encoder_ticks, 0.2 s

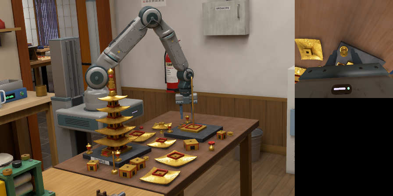R joints -38 40 11 116 -18 25 124, 365 329 58, 1 0 -100, 87 48 1, 44. Torso joints 528. Base. Camera 1373 -1442 631, -56 80 -22, 82 57 -6
1614,2507,2175,3373,1841,2327,3462,44,528,0,0,2048

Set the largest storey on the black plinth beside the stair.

1658,2460,2221,3380,1837,2373,3464,44,529,0,0,2048
